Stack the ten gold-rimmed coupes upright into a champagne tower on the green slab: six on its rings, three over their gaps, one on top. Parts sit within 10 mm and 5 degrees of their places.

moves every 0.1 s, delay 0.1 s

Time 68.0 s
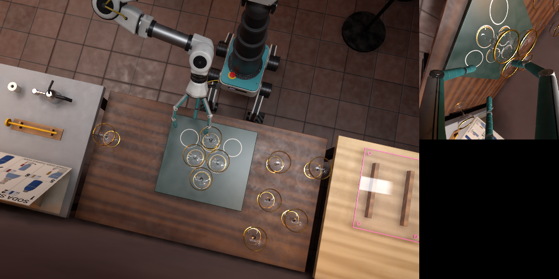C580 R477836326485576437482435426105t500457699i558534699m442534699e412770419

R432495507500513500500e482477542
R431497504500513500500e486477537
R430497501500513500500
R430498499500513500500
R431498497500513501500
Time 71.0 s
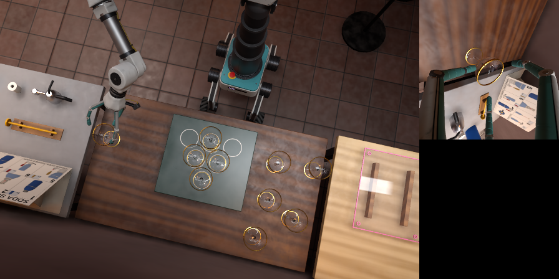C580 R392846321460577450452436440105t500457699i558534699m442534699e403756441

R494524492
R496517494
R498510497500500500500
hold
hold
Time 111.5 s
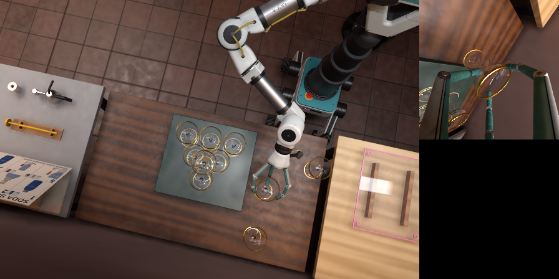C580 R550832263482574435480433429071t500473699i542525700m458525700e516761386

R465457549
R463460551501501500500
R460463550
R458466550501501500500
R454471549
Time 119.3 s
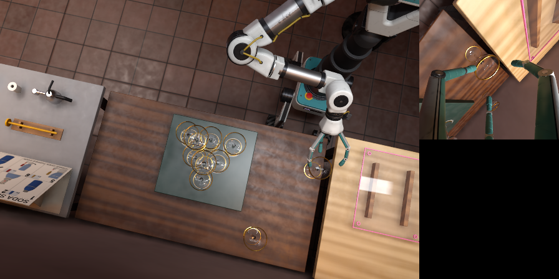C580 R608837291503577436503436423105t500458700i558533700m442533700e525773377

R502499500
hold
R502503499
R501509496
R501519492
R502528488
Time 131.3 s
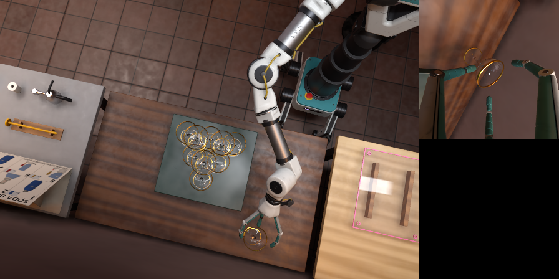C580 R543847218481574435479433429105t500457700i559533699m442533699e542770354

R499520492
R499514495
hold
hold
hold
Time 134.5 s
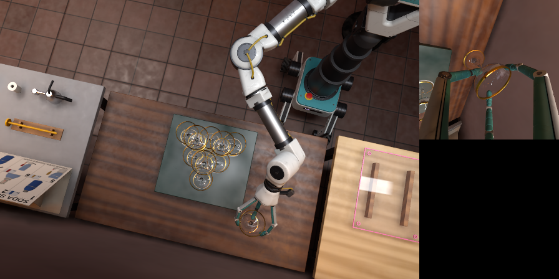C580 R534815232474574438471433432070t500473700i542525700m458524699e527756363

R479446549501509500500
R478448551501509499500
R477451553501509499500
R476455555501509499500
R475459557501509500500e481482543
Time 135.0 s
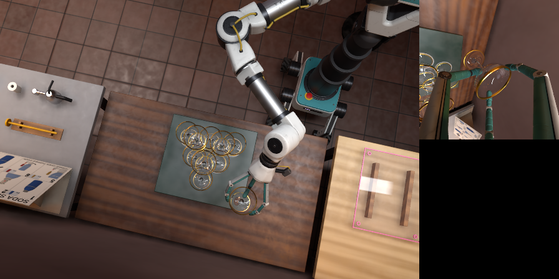C580 R524794252467575442462434436070t500473700i542525700m458524699e517746378

R474463559501509500500e482481547
R473467561501509500500
R472473563501509500500
R471480564501508500500
R471487565501507500500
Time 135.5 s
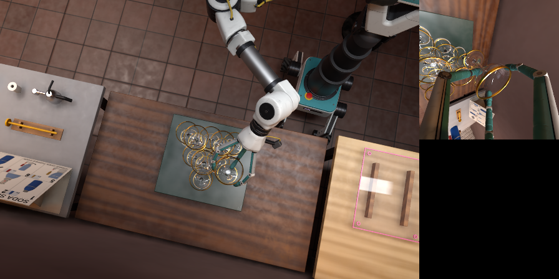C580 R512781277460575447454434441070t500473700i542525700m458524699e509740398

R472495560501506500500
R474502554501505500500
R479508542
R484510530501502500500
R491507517
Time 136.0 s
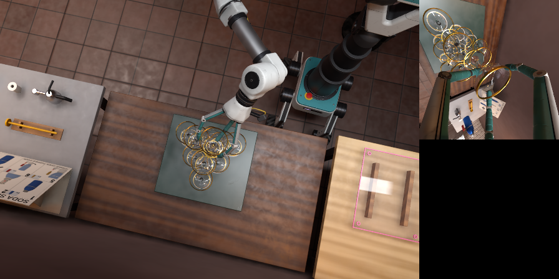C580 R500782298457576450450435443070t500473700i542525700m458524699e507738420

R497504509
hold
hold
hold
R499501497501501499500
R496505494
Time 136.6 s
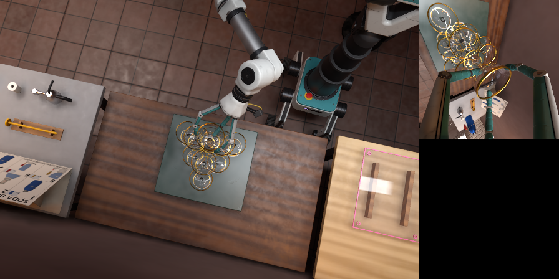C580 R498784302457576451450435443070t500473700i542525700m458524699e507738425

R495508492502500498500
R495510492502500498500
R496510494
R497509496
R499507498
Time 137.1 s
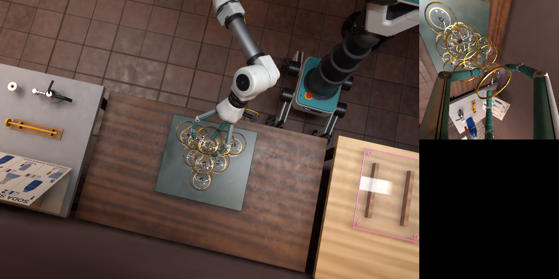C580 R496787299458578453448438442070t500473700i542525700m458524699e507739422

R500505500
R501503501
hold
R502499501
hold
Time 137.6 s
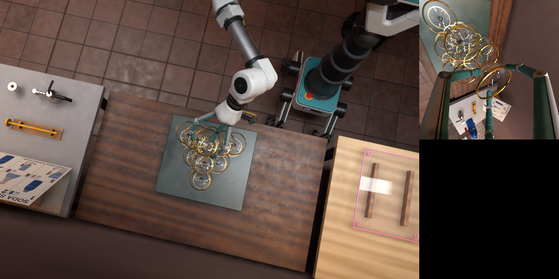C580 R495790298459578453448438442070t500473700i542525700m458524699e507740421

hold
Rt500493500i509505500m491505500
Rt500492501
Rt500492501i509505500m491505500
Rt500493500i509505500m491505500
Ri508504500m492504500
Rt500495499i507503500m494504500
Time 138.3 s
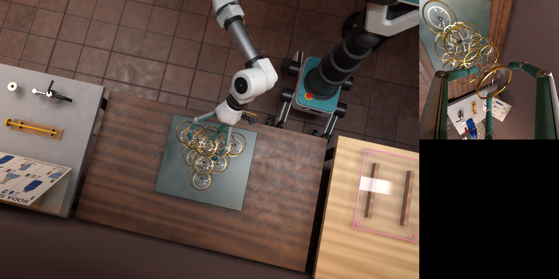C580 R495790298459578453448438442092t500463701i552531700m448530700e507740421

Rt500496499i503501500m497502500
hold
Rt500499500
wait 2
R503493502
R506485505
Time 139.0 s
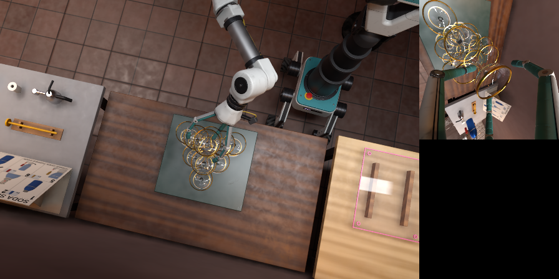C580 R495790298459578453448438442105t500457700i558534700m442534700e507740421

R513476508
R522469510500499500500
R536466508500497500500
R550467503500496500500e499492490
R561473493500494501500e500494478
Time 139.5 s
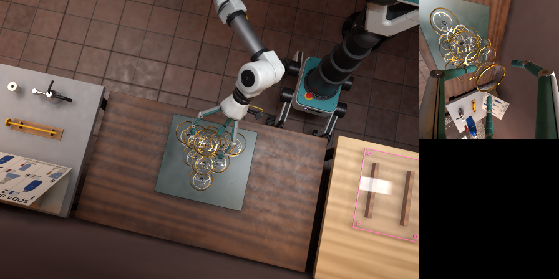C580 R501782301459578453448438442105t500457700i558534700m442534700e507738422

R567481485500493501500e501496466
R568489477500492501500e502497460
R567496474499492501500e504499457
R561499476499493501500e506501457
R554500479499495501500
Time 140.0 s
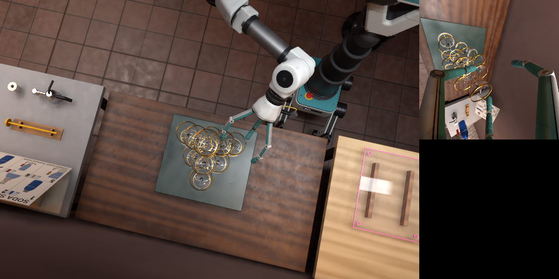C580 R526775294463577449455437437105t500457700i558534700m442534700e507736408

R544500485500496500500
R534501490
R521500495
hold
hold
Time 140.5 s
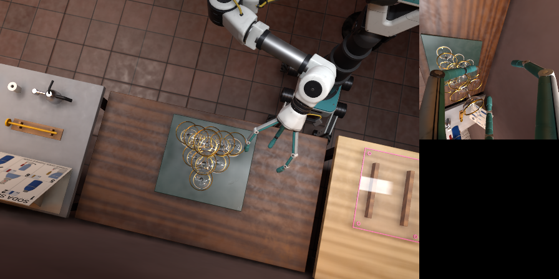C580 R543775288465577447458436435105t500457700i558534700m442534700e510737394

hold
hold
hold
hold
hold
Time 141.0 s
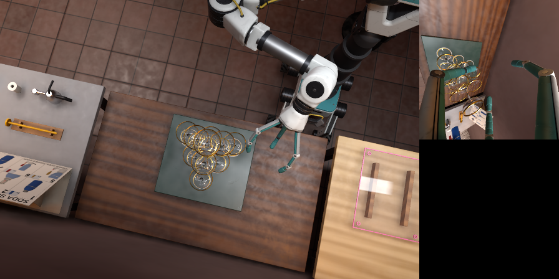C580 R544775288466577446458436435105t500457700i558534700m442534700e510737393

hold
hold
hold
hold
hold
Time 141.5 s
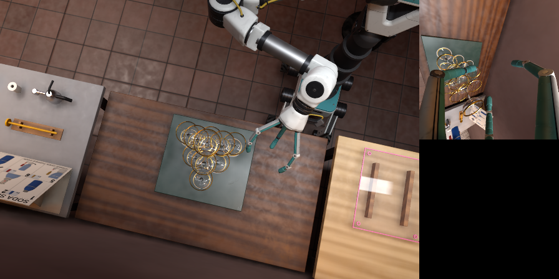C580 R544775288466577446458436435105t500457700i558534700m442534700e510737393

done
